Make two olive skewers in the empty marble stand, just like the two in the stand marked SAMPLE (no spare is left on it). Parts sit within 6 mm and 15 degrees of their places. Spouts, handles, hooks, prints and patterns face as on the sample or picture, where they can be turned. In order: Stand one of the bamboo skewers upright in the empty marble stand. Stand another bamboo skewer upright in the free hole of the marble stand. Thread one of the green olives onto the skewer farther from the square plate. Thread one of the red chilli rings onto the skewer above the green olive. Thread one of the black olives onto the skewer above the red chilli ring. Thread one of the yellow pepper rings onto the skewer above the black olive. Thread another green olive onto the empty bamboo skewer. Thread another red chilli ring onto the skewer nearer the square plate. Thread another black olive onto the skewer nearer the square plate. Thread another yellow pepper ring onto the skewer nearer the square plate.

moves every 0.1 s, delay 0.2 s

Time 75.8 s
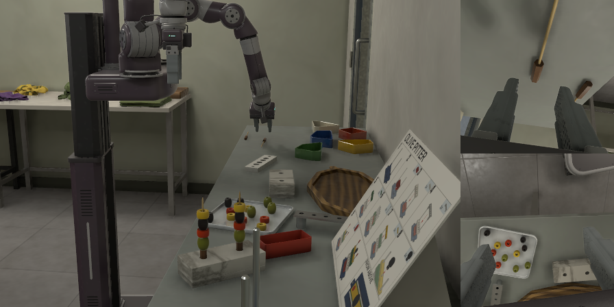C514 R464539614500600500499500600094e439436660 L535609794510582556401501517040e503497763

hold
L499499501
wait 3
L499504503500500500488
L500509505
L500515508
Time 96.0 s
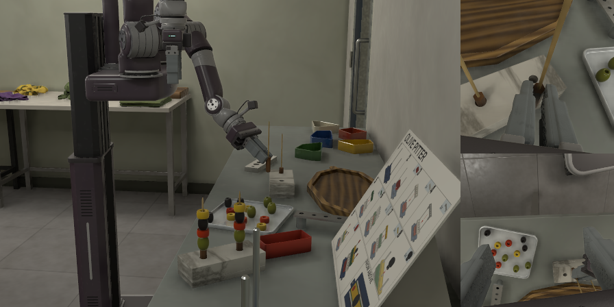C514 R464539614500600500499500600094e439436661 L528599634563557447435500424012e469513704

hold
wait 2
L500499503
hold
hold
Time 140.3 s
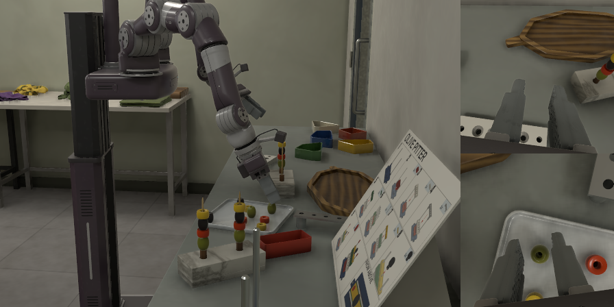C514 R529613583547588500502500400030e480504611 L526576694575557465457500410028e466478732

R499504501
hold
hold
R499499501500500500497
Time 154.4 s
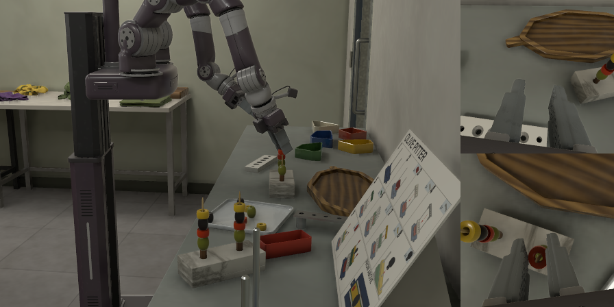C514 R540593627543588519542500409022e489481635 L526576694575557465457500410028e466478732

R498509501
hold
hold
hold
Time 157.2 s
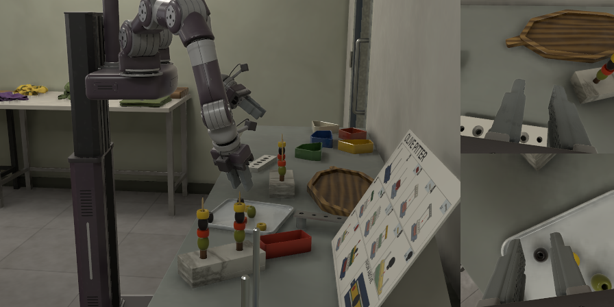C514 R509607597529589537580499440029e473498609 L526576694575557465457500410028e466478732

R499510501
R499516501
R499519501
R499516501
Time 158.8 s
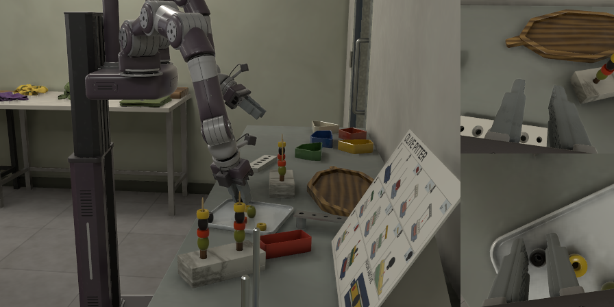C514 R509617597529588537580499440020e473507607 L526576694575557465457500410028e466478732

hold
hold
R499499501
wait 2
R499493501
R499485502
R501472503
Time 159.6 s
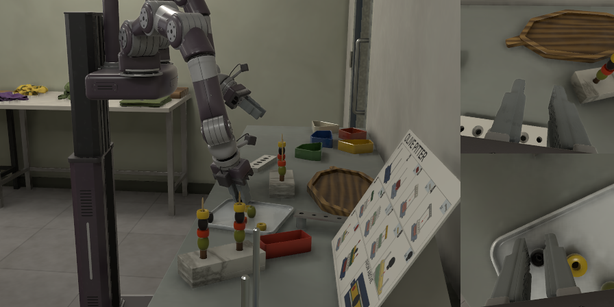C514 R509617597529588537580500440019e473506607 L526576694575557465457500410028e466478732

R503462505500501500500
R506454509500503500500
R510452514500505500500
R516453519500506500500
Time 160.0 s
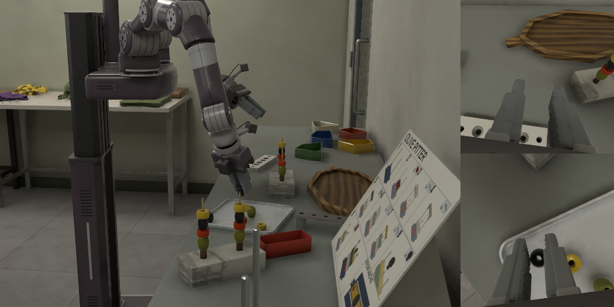C514 R510604598529589536579499439019e473492611 L526576693575557465457500410028e466478732

R520455523500507500500
R522459527501508500500
R524463529501510499500
R527467530501510499500
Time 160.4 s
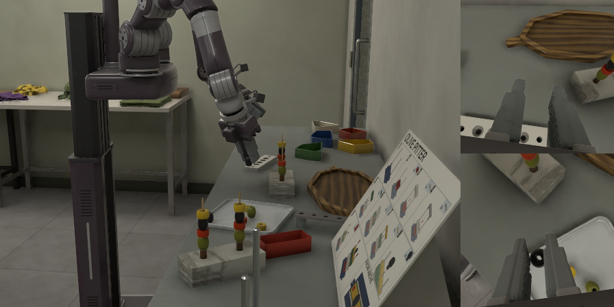C514 R517586606532589533573499431019e475476620 L526576694575557465457500410028e466478732

R528471531501509499500
R527481529500507500500
R524491525500505500500
R517499517
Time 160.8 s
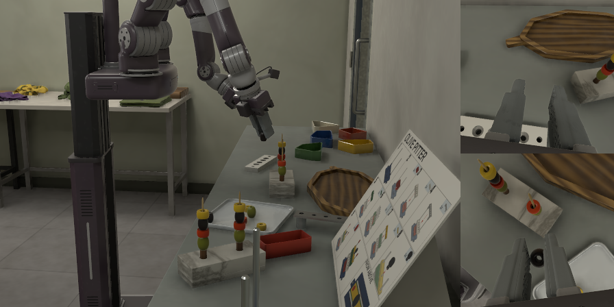C514 R528573618537588528563499422019e478466632 L526576694575557465457500410028e466478732

R510502509
R504501504
hold
hold
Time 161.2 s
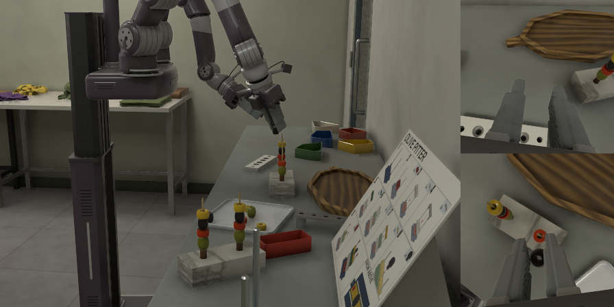C514 R535573624538589527560499420019e481467635 L527576694575557465457500410028e466478732

R499499502
hold
R503500504
R507501506
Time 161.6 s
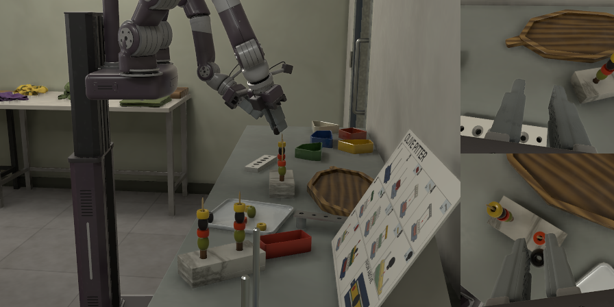C514 R535573624538588527560499420019e481467635 L526576694575557465457500410028e466478732

R509502508
R508504509
R505506507
R502509504
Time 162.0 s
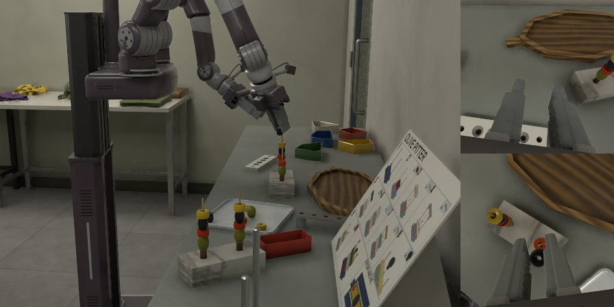C514 R538574626538588527561499420019e483468636 L526576694575557465457500410028e466478732

R500511502
R499513501
R499518501
R499526501
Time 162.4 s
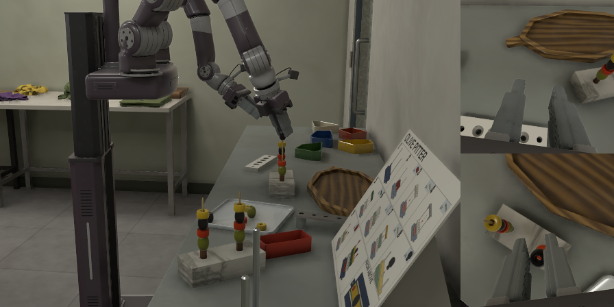C514 R540579628538588527561499420019e485472636 L526576694575557465457500410028e466478732

R499529501
R499527501
R498521501
R498514501
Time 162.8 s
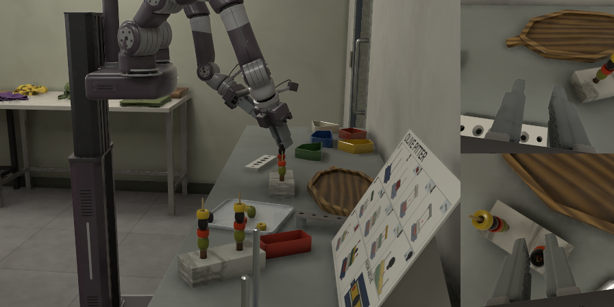C514 R540588627538588528561499420019e488480633 L526576694575557465457500410028e466478732

hold
R498502502500500500500
hold
hold
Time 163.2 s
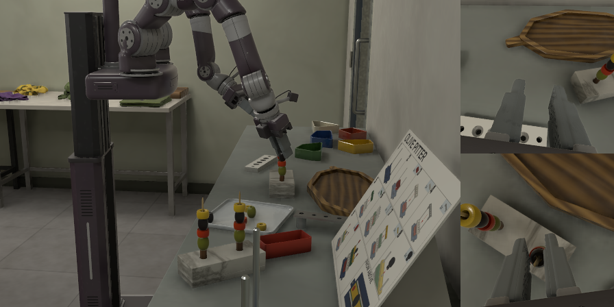C514 R540593627538588527560499420019e489482633 L526576694575557465457500410028e466478732

R499500501500500500514
R499499501
R498498500
R497496500
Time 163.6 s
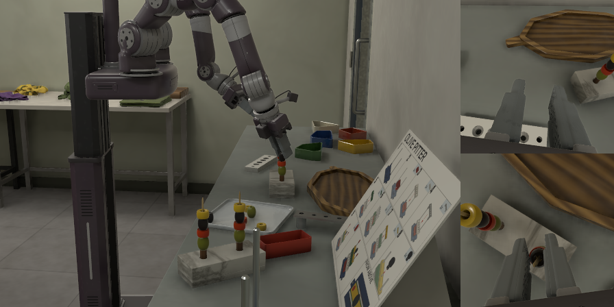C514 R540593627538588528561499420033e489482633 L526576694575557465457500410028e466478732

R494495498500502500500
R490492494500504500500
R482487484500507499500
R473484474500511499500
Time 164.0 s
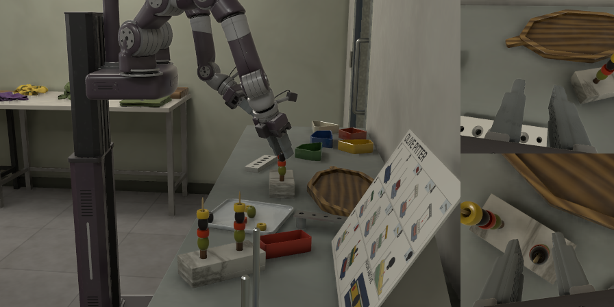C514 R538592627538588527559499419033e487480632 L526576694575557465457500410028e466478732

R470488465500516500500
R470495461500518500500
R475504462500518500500
R480509464500517500500
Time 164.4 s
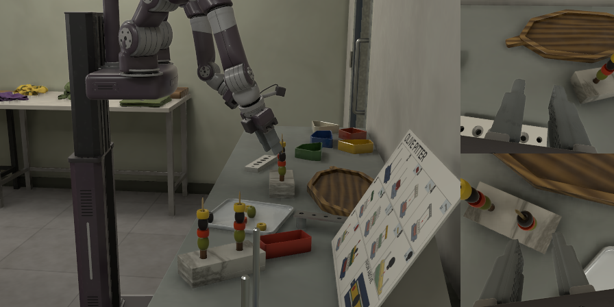C514 R528587615544588520544499410033e478476627 L526576694575557465457500410028e466478732

R484513467500516501500
R485515468499515501500
R485521469499515500500
R485526470500514500500
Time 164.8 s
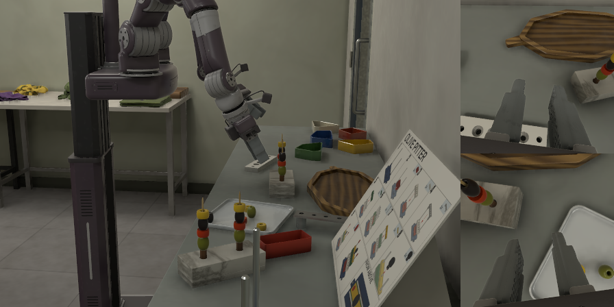C514 R520592600547588510521499402033e473480620 L526576694575557465457500410028e466478732

R488531476500511501500
R493531484499507501500
R496524492499504500500
R498515498
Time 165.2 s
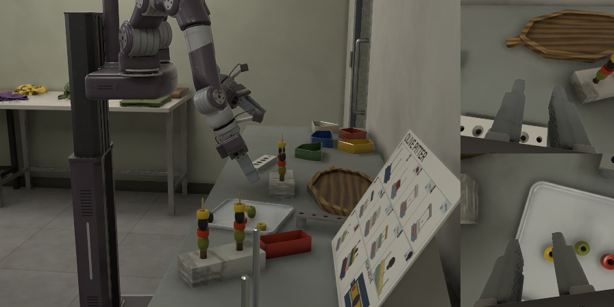C514 R515603588547588502504500400033e471492614 L526576693575557465457500410028e466478732

R499506500
hold
R499499501
hold
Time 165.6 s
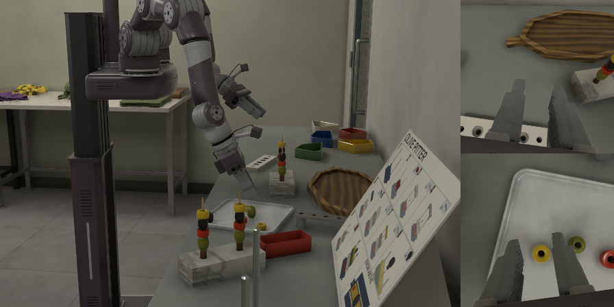C514 R514609587547588500502499400033e471496613 L526576694575557465457500410028e466478732

R500500501
R500504501
R499509501
R499515501
R499519501
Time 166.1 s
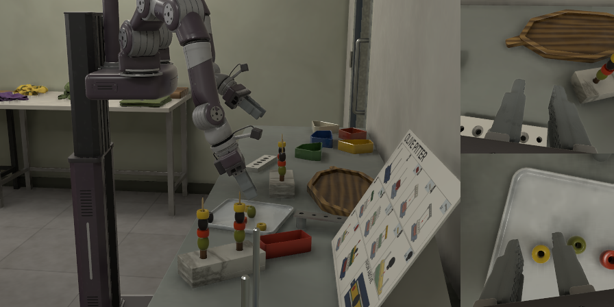C514 R515611587547588500502499400033e471498613 L526576694575557465457500410028e466478732

R499516500
R499510500
hold
R499500501
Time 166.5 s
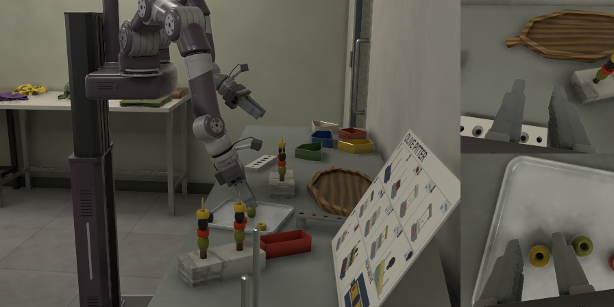C514 R514618587547588500502500400033e472504612 L526576693575557465457500410028e466478732

hold
R499499501500500500497
R499499501500500500496
hold
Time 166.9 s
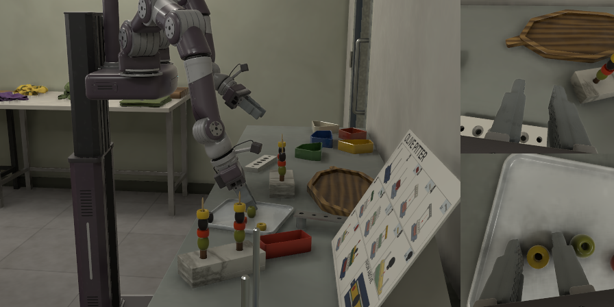C514 R514619586547588500502499400033e472505612 L526576694575557465457500410028e466478732

R499498501500500500497
R499498501
R499498501500500500497
hold
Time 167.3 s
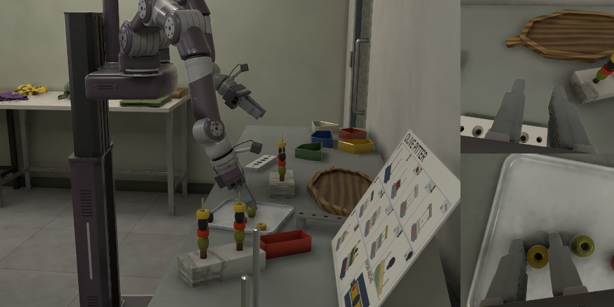C514 R514619586547588500502499400026e472504612 L526576694575557465457500410028e466478732

hold
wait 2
R499492501500500500497
R499484502500500500496
R501470504500500500509
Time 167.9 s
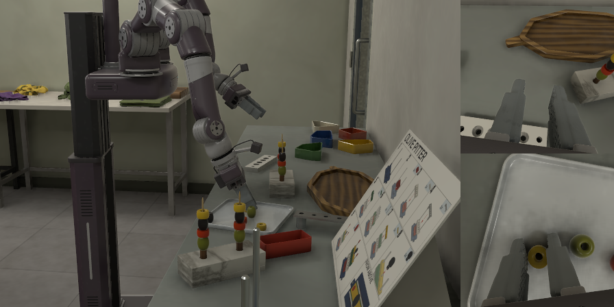C514 R514618587547588500502500400023e472504612 L526576694575557465457500410028e466478732

R502459510500500500500
R504452518500500500497
R506452526500500500509
R509455533
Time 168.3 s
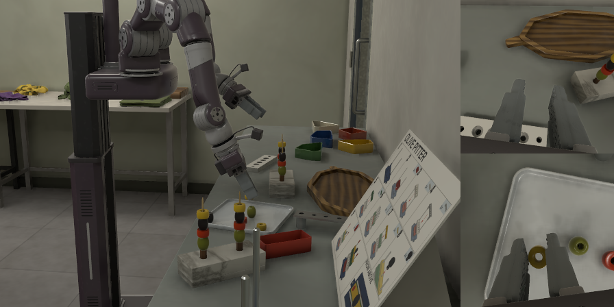C514 R515605589547588500501499400022e472489616 L526576693575557465457500410028e466478732

R511459538
R512464542
R513467544
R516469545
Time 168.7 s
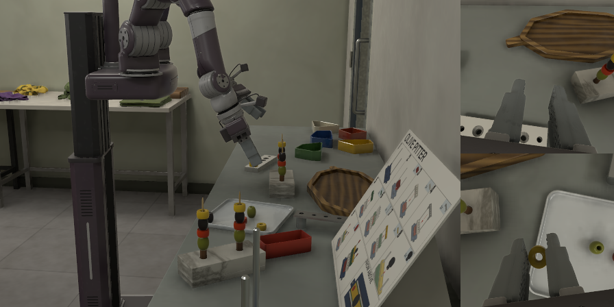C514 R519588602547588499501498400022e472473629 L526576694575557465457500409028e466478732

R519472544
R521481538
R523489530
R519497518
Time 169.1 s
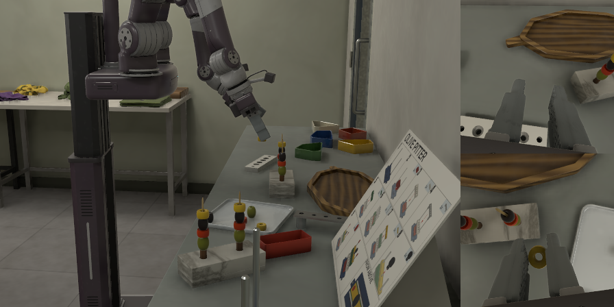C514 R527576620547588499501499400022e474463642 L526576694575557465457500410028e466478732

R514501508
R506502503500500499500
R501500502
hold
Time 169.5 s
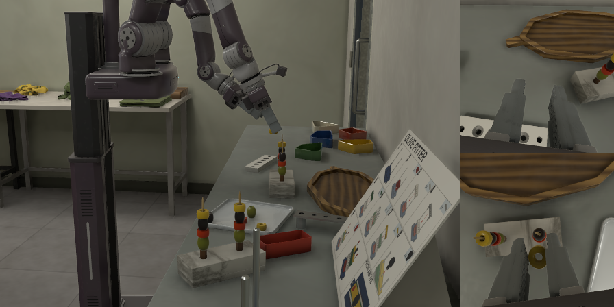C514 R534575626547588500501499400022e478464645 L527576693575557465457500410028e466478732

hold
R504500501
R510501501
R512503501
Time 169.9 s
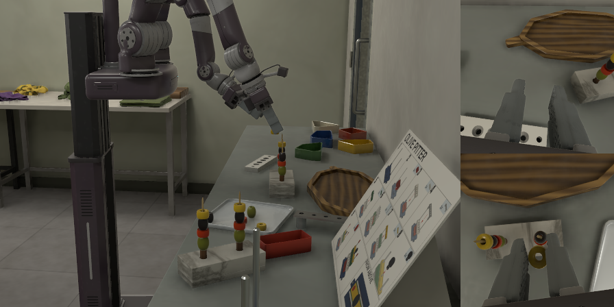C514 R534575626547588500501499400022e478464645 L526576694575557465457500410028e466478732

R511504501
R507506501
R502508501
R499510501
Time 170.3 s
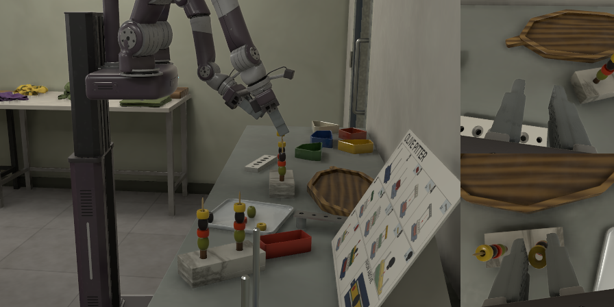C514 R540577626547588500501499400022e482467645 L527576694575557465457500410028e466478732

R499513501
R499518501e506515496
R499520501
R499516501
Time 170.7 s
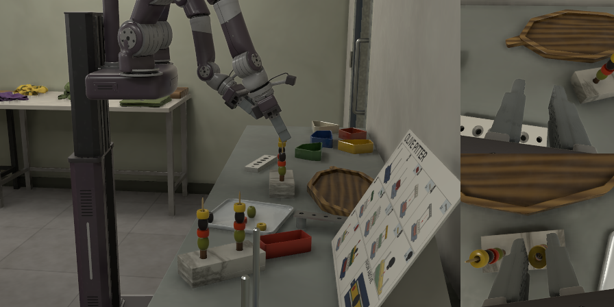C514 R540583626547588500501499400022e484472644 L526576694575557465457500410028e466478732

R498510501
R498503501
hold
hold
